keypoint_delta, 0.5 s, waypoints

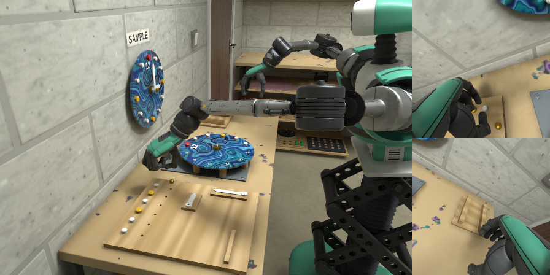R 198 373 1254, 1 100 0, -87 1 50, 60, tips 15 9 124, 21 84 126, 4 85 125, -12 85 121, -28 87 109. L -131 471 780, 0 100 0, 98 0 20, 7, tips 18 -31 106, 18 -63 108, 6 -43 74, -10 -40 66, -21 -39 60. Base. Camera 528, 0 42 91, 100 0 0

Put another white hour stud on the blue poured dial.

R500500500496501503504501498t500500500i500500500m500500500r500500500l501500500 L456504362504499502496499497t500500500i500499500m500500500r500500500l500500500 B500500500
